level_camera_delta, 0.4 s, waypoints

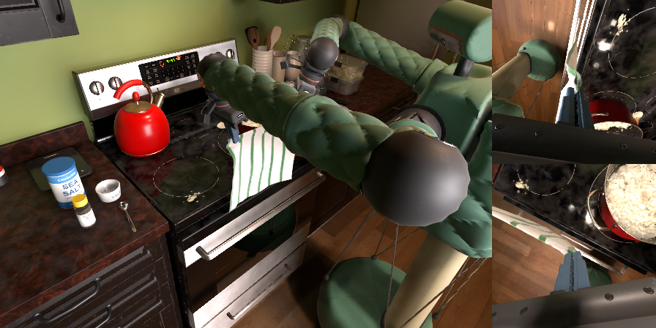R 155 463 915, -34 94 4, 12 0 99, 2. L -23 463 757, 20 96 18, -68 0 74, 2. Camera 1628, 1 59 81, 100 -2 0

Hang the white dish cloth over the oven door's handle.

R543551530501500500503 L541551529501500499498
